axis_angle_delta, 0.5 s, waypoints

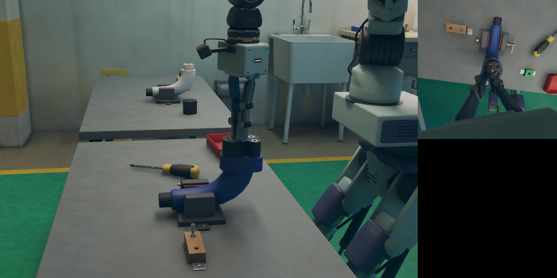R 453 247 193, 0 0 -100, 41 -91 0, 9. Base. Camera 662 1175 476, -15 -94 -30, -99 15 2

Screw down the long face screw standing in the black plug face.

position: 0.0 0.0 -0.4; rotation: -0.01 -0.01 -1.00 22.1; gripper: 0.7
base: 0.0 0.0 0.0
